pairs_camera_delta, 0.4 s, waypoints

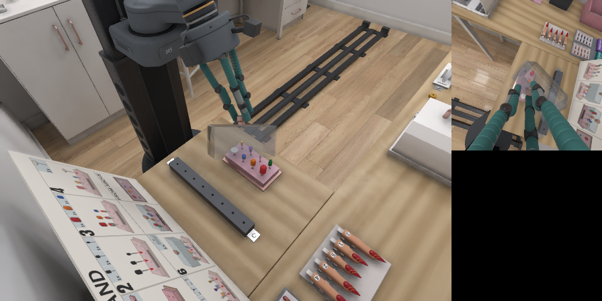R 38 -85 578, 40 78 49, 26 42 -87, 26. Base. Camera 577, -4 -63 -78

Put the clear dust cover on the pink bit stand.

position x=+10 y=+5 z=-7 rotation rx=+12.4 ry=+21.1 rz=+9.5 grip=-8
